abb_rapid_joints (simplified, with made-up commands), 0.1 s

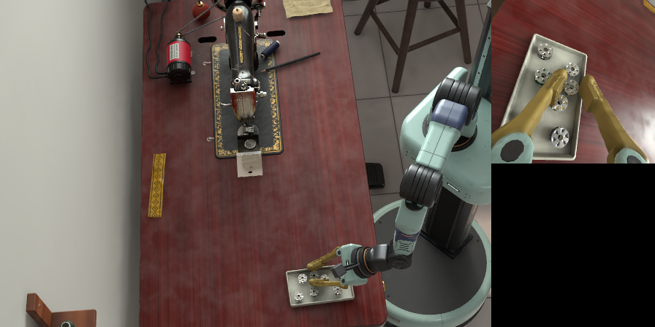R joints -18 80 91 76 -50 153, 444 -47 29, 52 -61 -60, -64 -74 21, 18. Torso joints 746. Camera 976 425 1773, -31 -39 -86, -69 72 -7
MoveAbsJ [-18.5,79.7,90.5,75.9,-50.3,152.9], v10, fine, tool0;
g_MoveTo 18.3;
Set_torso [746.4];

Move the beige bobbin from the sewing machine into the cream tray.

MoveAbsJ [-18.4,79.7,90.5,75.9,-50.1,152.7], v10, fine, tool0;
g_MoveTo 33.7;
